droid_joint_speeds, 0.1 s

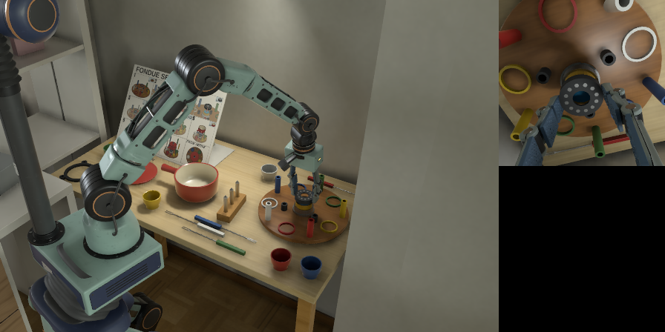R joints 24 37 6 92 2 42 -32, 582 -176 88, 18 3 -98, -18 98 -1, 59. Torso joints 276. Base. Camera -423 -888 997, 61 57 -56, 69 -72 1

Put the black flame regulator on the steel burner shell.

[0.29, -0.13, 0.21, 0.43, 0.22, -0.58, -0.31, 0.64, 0.000, 0.000, 0.000, 0.00]
